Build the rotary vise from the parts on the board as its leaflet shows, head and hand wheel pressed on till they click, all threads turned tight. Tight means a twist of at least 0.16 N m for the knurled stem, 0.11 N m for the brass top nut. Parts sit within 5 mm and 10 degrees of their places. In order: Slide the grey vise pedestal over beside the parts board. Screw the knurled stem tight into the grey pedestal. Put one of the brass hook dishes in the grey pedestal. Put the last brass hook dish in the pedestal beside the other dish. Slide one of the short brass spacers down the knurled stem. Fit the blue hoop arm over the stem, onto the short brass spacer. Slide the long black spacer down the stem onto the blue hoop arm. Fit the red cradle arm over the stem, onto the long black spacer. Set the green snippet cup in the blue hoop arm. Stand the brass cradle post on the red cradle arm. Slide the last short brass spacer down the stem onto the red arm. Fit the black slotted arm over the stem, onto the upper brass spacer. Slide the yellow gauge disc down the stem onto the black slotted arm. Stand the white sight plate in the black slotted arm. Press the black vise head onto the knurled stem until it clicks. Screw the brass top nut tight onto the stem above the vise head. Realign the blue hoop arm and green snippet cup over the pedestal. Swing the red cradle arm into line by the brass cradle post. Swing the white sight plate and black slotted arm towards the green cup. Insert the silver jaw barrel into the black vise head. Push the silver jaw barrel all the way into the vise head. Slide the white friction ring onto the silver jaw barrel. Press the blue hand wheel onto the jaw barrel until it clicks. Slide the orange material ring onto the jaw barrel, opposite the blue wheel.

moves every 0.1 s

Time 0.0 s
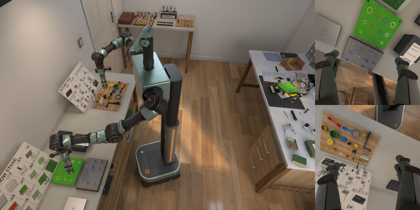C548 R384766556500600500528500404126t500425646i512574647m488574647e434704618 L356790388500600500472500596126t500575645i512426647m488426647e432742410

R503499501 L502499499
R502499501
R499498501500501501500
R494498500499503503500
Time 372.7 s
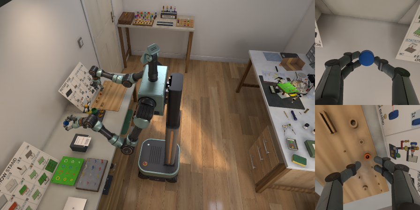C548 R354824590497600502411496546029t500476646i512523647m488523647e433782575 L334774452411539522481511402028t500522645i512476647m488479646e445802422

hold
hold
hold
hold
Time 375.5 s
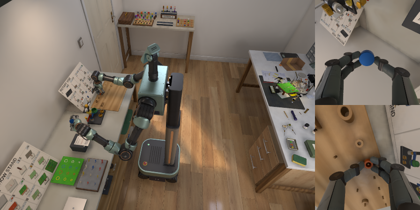C548 R354838590496600502411496546012t500485645i512514646m488515647e435784574 L339783462438544565477569431027t500522645i512477646m488479646e444796407

R502490500 L507511513524512478500t500486495i500514496m500510497
R501481499499500501500 L506510512523512477500m500509497
R502472494493498505500 L506510513522512476500t500488496i500512497m500507498
R504468486485495509500 L506511514521512476500t500491498i500510498m500506499
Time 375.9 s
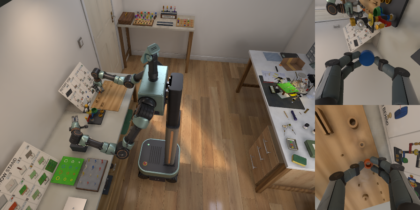C548 R354829588491599495411494545012t500485645i512514646m488514646e436785576 L342788468466535587497592462027t500522645i512477647m488479646e438794409

R505468478478492513500 L507511515520512474500t500490497
R505469472473490515500 L507511516519512473500t500490497
R505473469471489514500 L507511517517511473500
R504476469470489513500 L507512517515511473500
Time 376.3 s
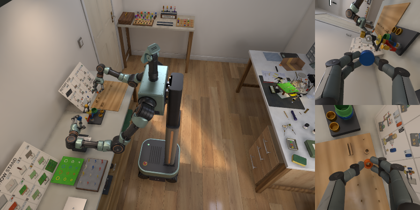C548 R356816574475586456406490534012t500485645i512514646m488514646e444790584 L345793475493517598531594486028t500523645i512477647m488479646e430792419

R504478469469490512500 L506511518513510474500
R504480469468490511500 L506509518511509477500
R504480468467489510500 L505506517507506484500
R503481468467490509500 L504503514503504491500
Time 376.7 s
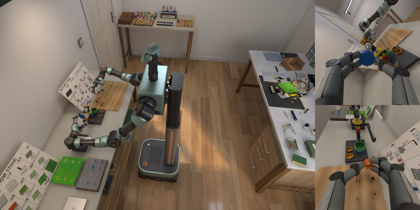C548 R357807560473552419404488524012t500485645i512514646m488514646e448791588 L347797483508503600557582493028t500523645i512477647m488479646e423788427

R502481465468490508500 L503500508
R502481462468490507500 L502499502500500499500
R502483461471491505500
R502486463475493503500
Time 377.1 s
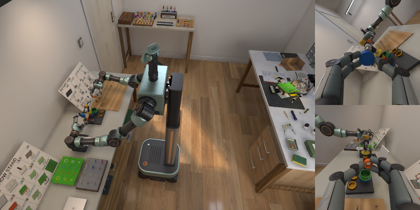C548 R357799544483509402402488516012t500485645i512514646m488514646e445791583 L348797484509502600558581493028t500523645i512477647m488479646e422788429

R500490470483495502500 L501499500
R500495478491497501500
R501498488496499501500
hold
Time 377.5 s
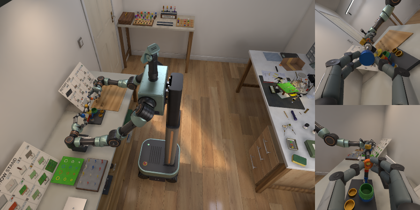C548 R357797535487496401402489514012t500485645i512514646m488514646e442791577 L348797484509502600558581493028t500523645i512477647m488479646e422788429

R502499500500500500500
hold
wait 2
R500499496501501500500 L502500506501500500500
R499499492502502500500 L502500513502500500500
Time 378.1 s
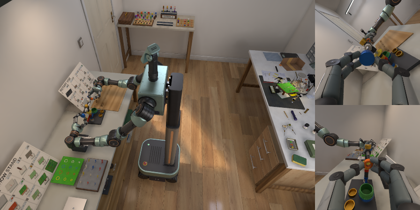C548 R356797535486497401402489514012t500485645i512514646m488514646e442791576 L348797485509502600558581493028t500523645i512477647m488479646e422788430

R499499490 L503501516502499500500
R500499489 L503501514
R500499487 L502500508
R500499487
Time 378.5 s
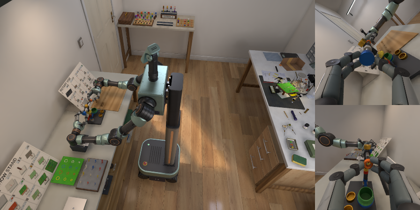C548 R355797530485498401402489515012t500485645i512514646m488514646e443792573 L348798491508500600558581495028t500523645i512477647m488479646e423790433

R500499488 L501499500
R501499488
R501498488
R500498489
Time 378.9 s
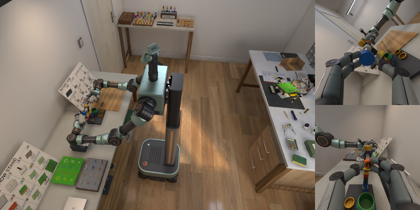C548 R355797525485498401402489515012t500485645i512514646m488514646e443793570 L348798491508500600558581495028t500523645i512477647m488479646e423790433

R500499488
R500499487
R500499488
R500499488
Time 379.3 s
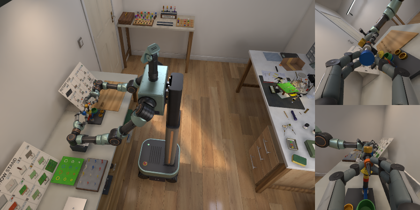C548 R354797520485498401402489515012t500485645i512514646m488514646e442793567 L348798491508500600558581495028t500523645i512477647m488479646e423790433

R500499488
R500499488
R500499488
R500499489
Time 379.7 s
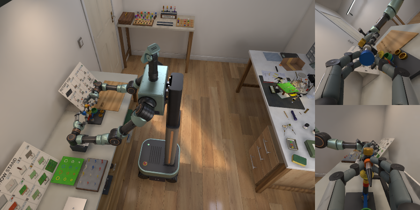C548 R354797514485497401402489515012t500485645i512514646m488514646e442793564 L348798491508500600558581495028t500523645i512477647m488479646e423790433

hold
R501500498
hold
hold
